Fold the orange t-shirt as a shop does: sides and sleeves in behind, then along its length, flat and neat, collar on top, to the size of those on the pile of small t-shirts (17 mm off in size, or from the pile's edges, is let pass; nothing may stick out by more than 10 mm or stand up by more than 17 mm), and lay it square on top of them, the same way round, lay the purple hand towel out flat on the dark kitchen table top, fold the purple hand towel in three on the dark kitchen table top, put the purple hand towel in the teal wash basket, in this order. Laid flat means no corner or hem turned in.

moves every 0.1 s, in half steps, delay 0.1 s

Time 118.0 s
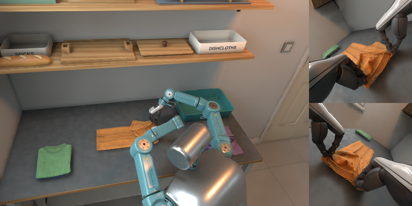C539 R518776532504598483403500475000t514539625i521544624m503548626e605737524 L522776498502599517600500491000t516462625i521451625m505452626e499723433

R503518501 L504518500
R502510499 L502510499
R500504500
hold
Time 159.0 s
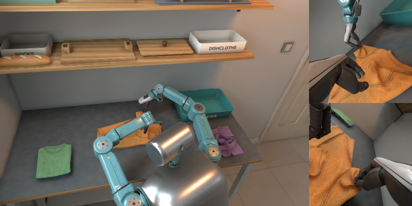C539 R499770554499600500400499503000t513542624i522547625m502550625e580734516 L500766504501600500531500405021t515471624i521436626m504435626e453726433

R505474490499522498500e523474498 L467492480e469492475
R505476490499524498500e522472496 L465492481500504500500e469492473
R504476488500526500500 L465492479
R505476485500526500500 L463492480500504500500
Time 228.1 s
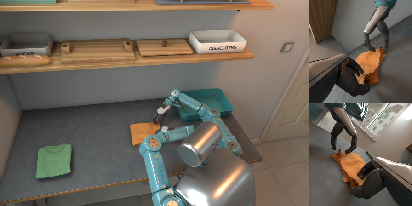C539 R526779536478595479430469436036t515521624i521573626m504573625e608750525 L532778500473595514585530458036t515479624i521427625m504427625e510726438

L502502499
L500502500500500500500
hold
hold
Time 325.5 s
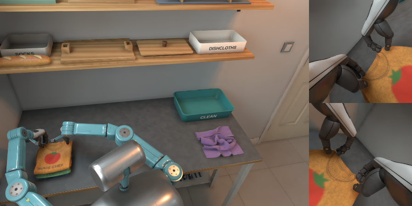C539 R389768477496600499455499589024t515527624i521567625m504565625e476727454 L359768470507600502488503401023t515473624i521436626m504434625e375738381

hold
Lt500499500
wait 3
R499500503503500501500 L500500504
R498500507 L497500510502498499500
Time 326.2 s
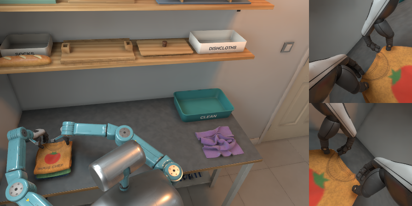C539 R389768477496600500455498589024t515527624i521566625m504567625e476727454 L359768470507600502488503401024t515473625i521434625m504433625e376738381

R498500511505500502500 L496500512504496499500
R497502514 L496502512504494499500
R495502515505500502500 L497502514504494500500
R495500515505498502500 L495502515504494500500
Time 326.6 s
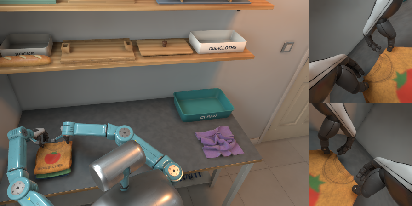C539 R388769480494600503455495589024t515527624i521566625m504567625e476728454 L358768473507600505491506401024t515473625i521434625m504433625e376738382

R497500516505498502500 L495502515504494500500
R497502516505500502500 L495502517504494500500
R497502514505500502500 L497502514504494500500
R497502514503500503500 L496500512504494499500
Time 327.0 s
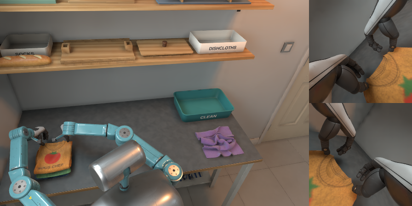C539 R388769484493600507454491588025t515527624i521566625m504567625e476729455 L357769476507599509496509401024t515473625i521434625m504433625e377739384

R497502514503500503500 L496500512504496499500
R498502511 L499500513504496500500
R498500507503500501500 L498502507
hold
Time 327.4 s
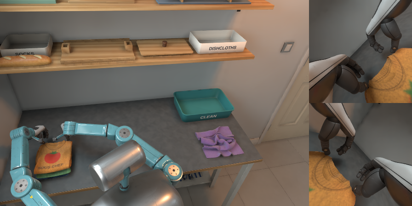C539 R387769486491599508454489588025t515527624i521566625m504567625e476729455 L357769479507599512498512401024t515473625i521434625m504433625e378739385

L498500501
hold
hold
R500482500 L500482500
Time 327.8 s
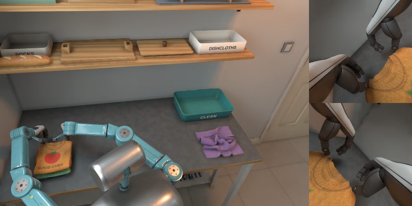C539 R387769486491599509454488588025t515527624i521566625m504567625e476729455 L357769479506599512499512401024t515473625i521434625m504433625e378739385

R500464500 L499464498
R502458493497498497500 L502458493496500500500
R504464482492496496500 L503464484491500499500
R509470467490496497500 L501468468489502500500
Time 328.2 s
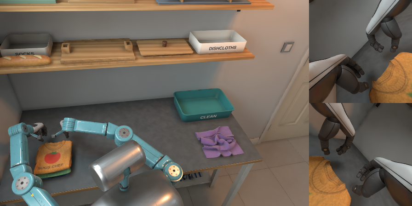C539 R387761484492600506453491588025t515527624i521566625m504567625e475726453 L357761477507599509499509400024t515473625i521434625m504433625e380734387

R512472453488496496500 L500472449487502500500
R515474443487496494500 L501474438487500500500e467482450
R516476441487496494500 L502476435487500500500
R517478443487498494500 L503480439487502500500
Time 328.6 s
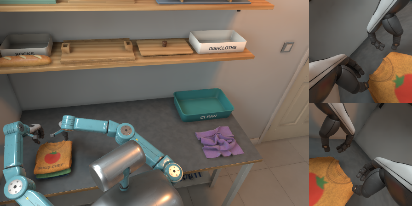C539 R391756473496600497450500587024t515527624i521566625m504567625e478722454 L357756464506600500498500400024t515473625i521434625m504433625e374730377

R517480447489498493500 L505480443487504500500
R517482447489498493500 L503482445487504500500
R517484449489498493500 L503484445487504500500
R517486453490498495500e508480497 L504486447487504500500
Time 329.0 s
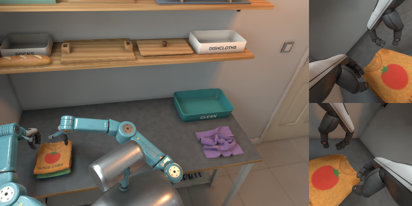C539 R395751461500599489449509586024t515527624i521566625m504567625e478719453 L358752452506599490495491401024t515473625i521434625m504433625e371729370

R518488455490498495500e509474497 L503488450489504500500
R516490458492498495500 L504490454489502500500
R514496463492500495500 L503494461491502499500
R509496478 L502496478494502500500
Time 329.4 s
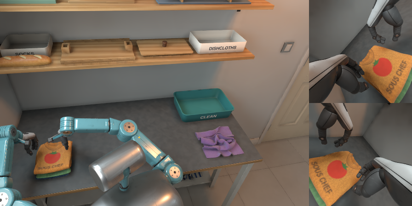C539 R398749452504598483449517584024t515527624i521566625m504567625e480715453 L359749442505598483493483402024t515473625i521434625m504433625e369728364

R504498492
hold
L500500500
R499502498t500497500i500503500m500503500 Lt500503500i500497500m500498500
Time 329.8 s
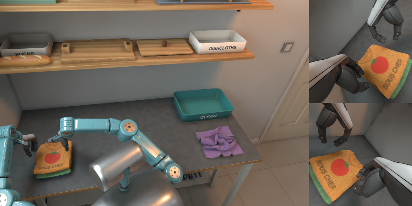C539 R399749451504598482449517584024t515527624i521566625m504567625e480715453 L359749441505598482493482402024t515473625i521434625m504433625e369727364

R497510492503500501500t500492500i500508500m500508500 L505508496504498500500t500508500i500492500m500492500
R493518486507502502500t500489500i500511500m500511500 L511518490506496500500t500511500i500489500m500489500
R491522482508504504500 L515524484509494501500t500509500
R491524482508504504500 L516524486509494501500
